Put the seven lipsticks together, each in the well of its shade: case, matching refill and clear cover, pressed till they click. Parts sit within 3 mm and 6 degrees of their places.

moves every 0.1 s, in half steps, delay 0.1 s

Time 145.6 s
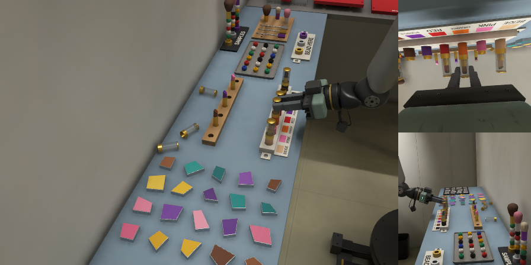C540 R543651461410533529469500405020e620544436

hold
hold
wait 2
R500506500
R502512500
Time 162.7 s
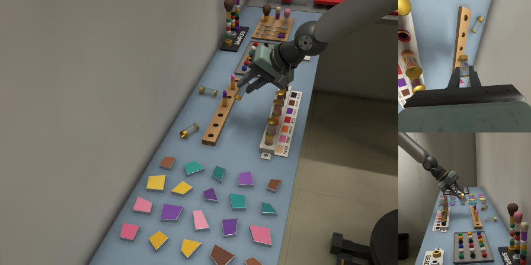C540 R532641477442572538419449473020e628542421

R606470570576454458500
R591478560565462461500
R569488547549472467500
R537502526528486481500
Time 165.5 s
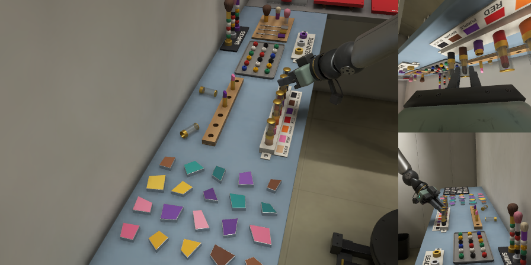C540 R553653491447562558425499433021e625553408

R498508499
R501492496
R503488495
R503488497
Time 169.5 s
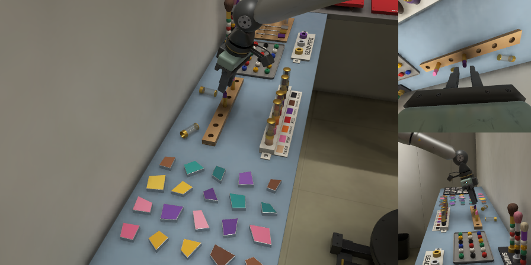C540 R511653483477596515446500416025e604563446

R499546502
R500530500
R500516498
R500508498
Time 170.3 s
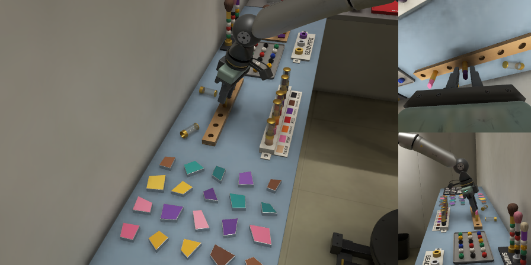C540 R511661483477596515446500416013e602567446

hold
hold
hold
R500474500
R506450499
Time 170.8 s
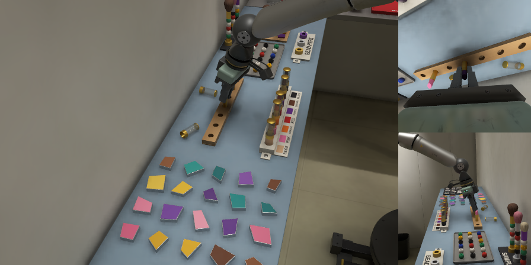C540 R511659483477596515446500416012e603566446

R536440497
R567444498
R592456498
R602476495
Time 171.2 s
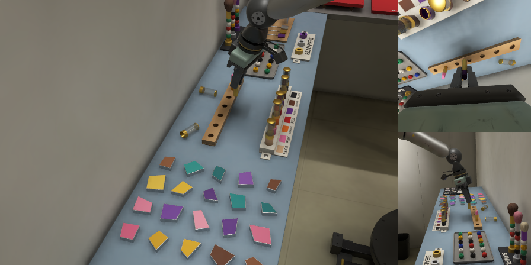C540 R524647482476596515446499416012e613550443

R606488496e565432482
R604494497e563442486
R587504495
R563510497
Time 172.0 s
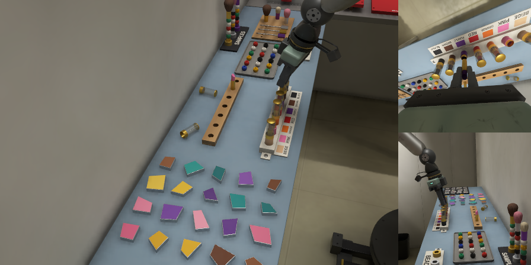C540 R550648481477596515446500416012e628536441

hold
R500502500
hold
hold
hold
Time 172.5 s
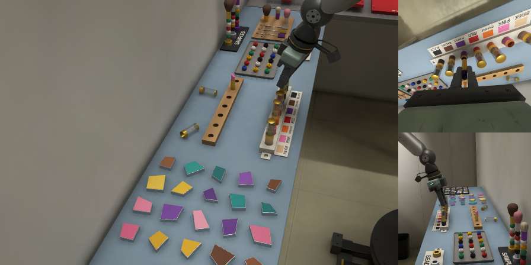C540 R550649481477596515446500416012e628536441

R500504502
R500512502502500500500
R500524500
R500532500
R500528500
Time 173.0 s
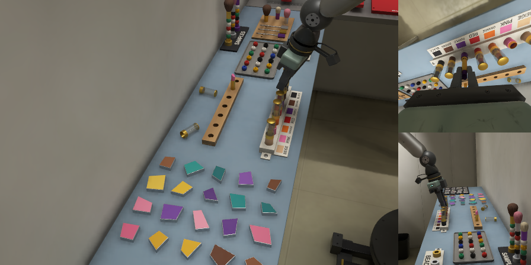C540 R550652481477596516446501416012e625538441

R500520500
R500512500
R500506500
hold
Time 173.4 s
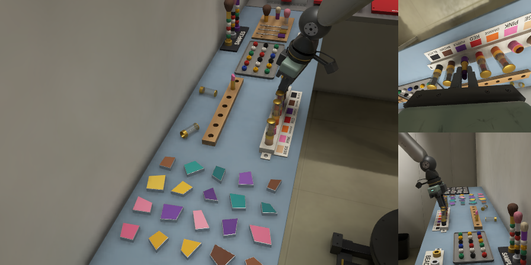C540 R550657481477596516446501416012e624539442

hold
R500500500500500500510
R500500500500500500506
hold
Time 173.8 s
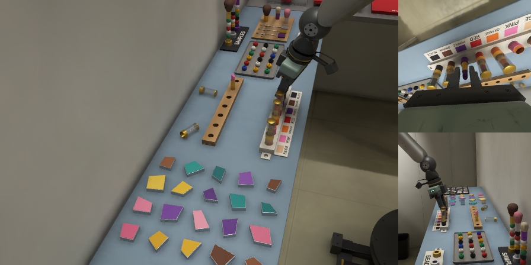C540 R550657481477596516446501416019e624539442

hold
R500498500497500497500
R500490498484500477500
R501482498474500461500
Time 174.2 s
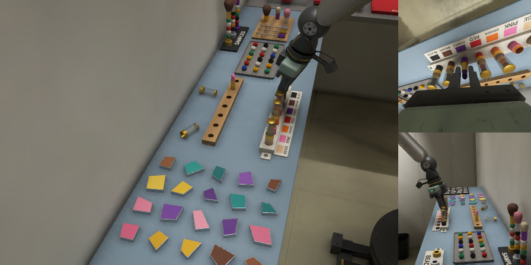C540 R550656481484598511446500416018e622540444

R502484500480500468500
R504490499490500484500
R502496500494500493500
R499500502498500499493
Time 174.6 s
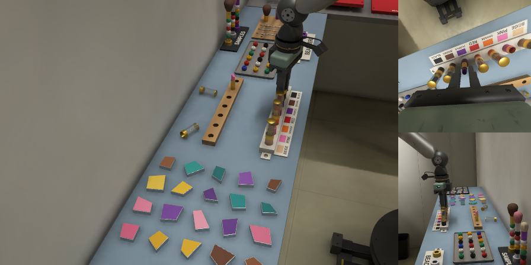C540 R551653481500600500446500416018e618544448

hold
R501502498
R501508498
R500516500
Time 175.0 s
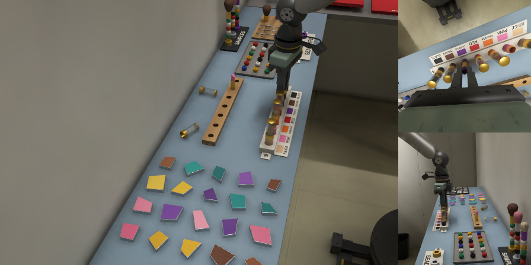C540 R551654481500600500446500416011e618544448

R500522500
R500530500
R500532500
R500536500
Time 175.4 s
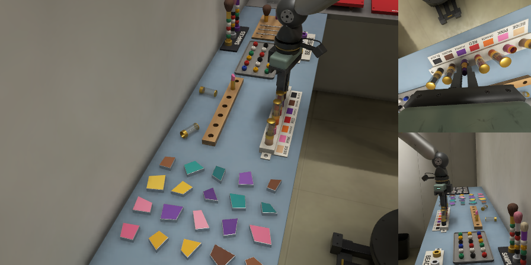C540 R551655481499600500446499416011e618544448

hold
hold
R502516500
R502498500
R500492500
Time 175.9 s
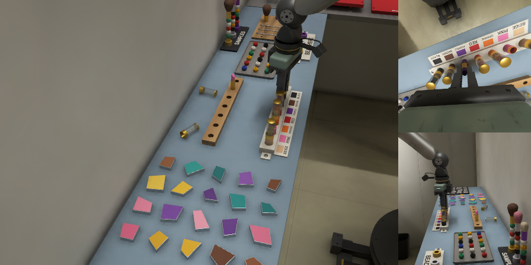C540 R551654481500600500446500416011e618544448

R500492500500500500510
hold
hold
hold
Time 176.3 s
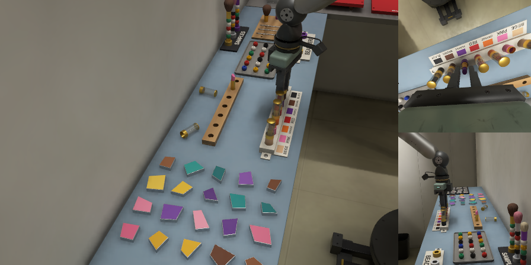C540 R551653481500600500446500416021e618544448

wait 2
R500472500
R493446498500506500500
R461440485497532505500
R425454473494558510500e484518477
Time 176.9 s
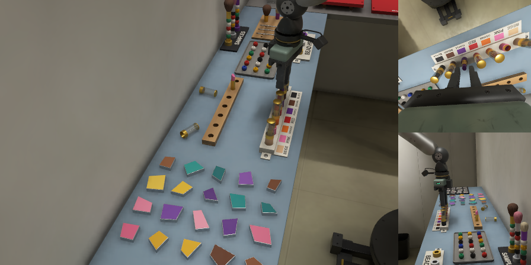C540 R549646480499600499442499419021e620542447

R402482463489578513500e465540474
R392508457485586514500
R390524457483588513500
R388532458480590511500
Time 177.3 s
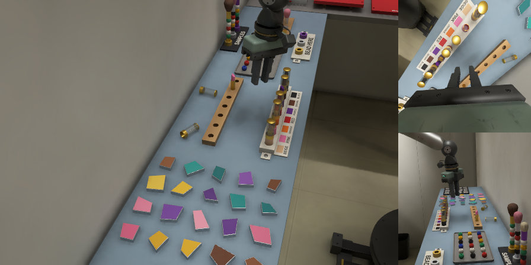C540 R528643471488599494407487466021e611553442

R389538460476588510500
R391542459474586511511
R393544461473584509500
R398546462473578507500
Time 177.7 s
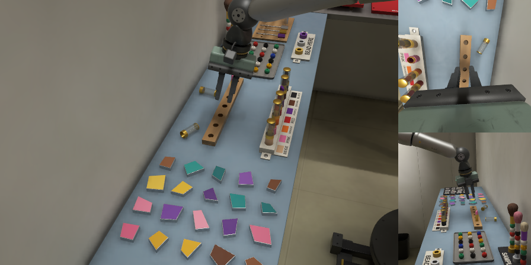C540 R504651462476596488408481534032e599574443

R419544473475562506500
R444536481481544505500
R469526491490524502500
R487520499
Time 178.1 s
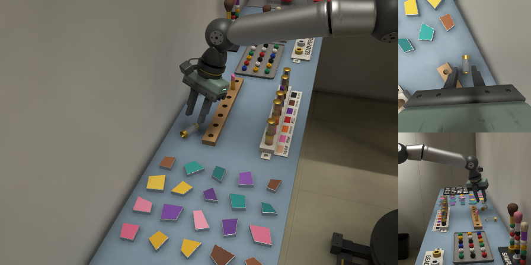C540 R488659456468594485430488571032e594590448

R497510503
hold
hold
R500502500
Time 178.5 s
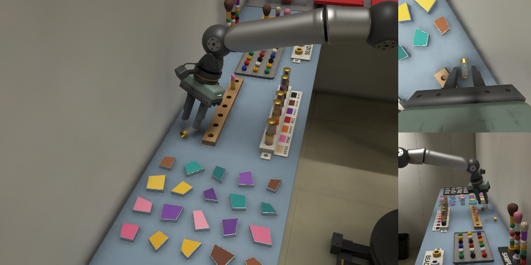C540 R487661456468593485431488572032e594591448

hold
hold
hold
R499516502
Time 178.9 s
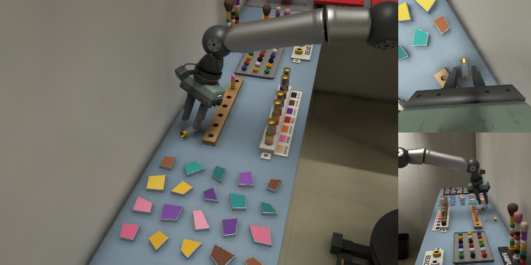C540 R487662456468593485431488572032e594591448

R497532505
R497532505
R499520502
R500512500
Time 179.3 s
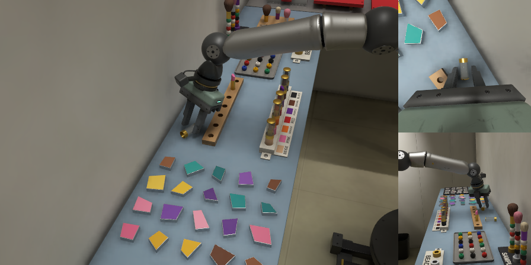C540 R487667457468593485431488572032e593595449

R500506500
hold
hold
R500500500500500500468
hold
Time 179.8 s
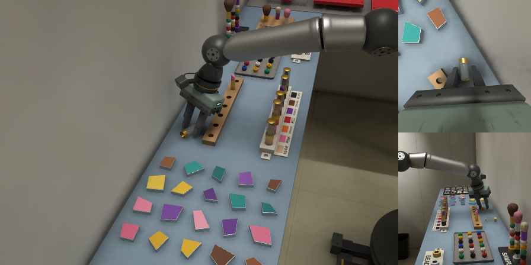C540 R487668457468593485431488572032e593596449

hold
hold
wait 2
R504474499500498502500
R510450500503496505500
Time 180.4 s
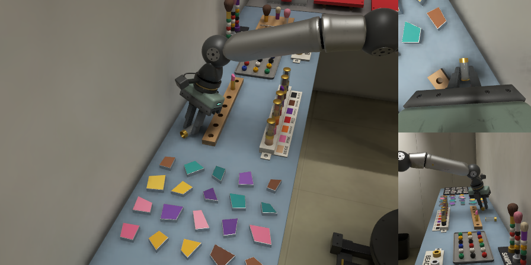C540 R487668457468593485431488572020e593593448

R523442502513486509500e524420455
R537450509522476515500e535404442
R549456517530470519500
R557460521538466519500
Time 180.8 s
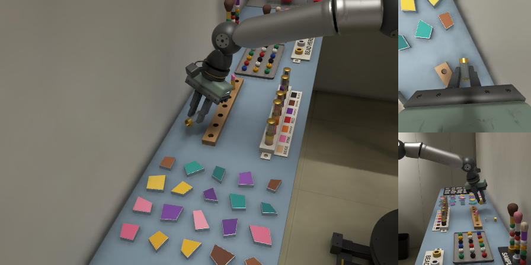C540 R493656458460591491424473559020e601572438

R566466525546460519500
R573468527553456522500
R580470532561454520500
R585472534568452518500
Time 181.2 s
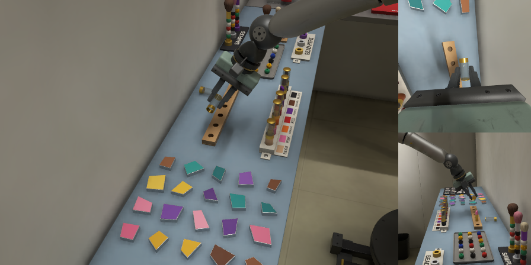C540 R508648464445583508419444519020e616550434

R587474536574454515500
R586476538577458510500
R582478533580462507500
R585480534581466504500
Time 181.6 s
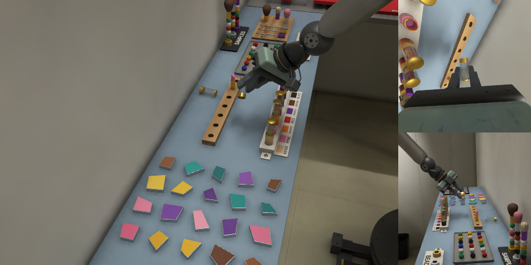C540 R527642471430566529429443458020e628536438

R583484537582470500500
R579486536584476498500
R567492531573484496500
R551498524555490497500
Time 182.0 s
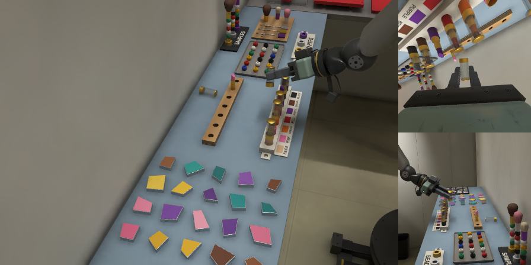C540 R545638478422542546443483419020e632537426

R529508516530496497500
R510514506510500500500
R500512502
hold
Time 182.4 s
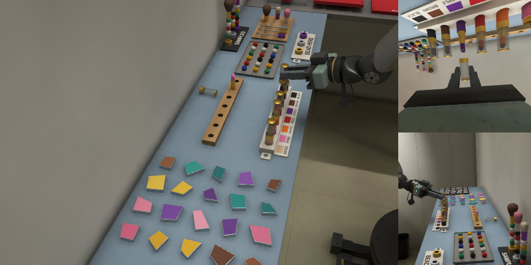C540 R550640481421533551446500416020e629541422

hold
hold
hold
R500518500
R501538498
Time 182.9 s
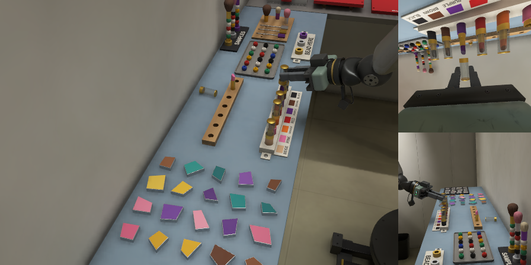C540 R550641481421533551446500416020e628542422

R500548498
R500548500
R500538500
R500524500
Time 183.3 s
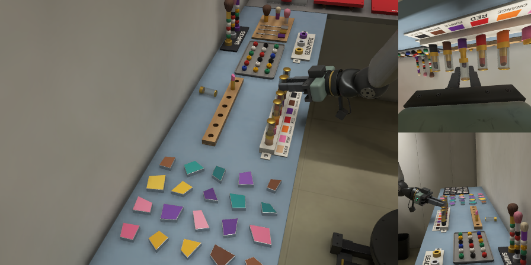C540 R550651481421533551446500416020e621551419

R500512502
R500508500
hold
hold
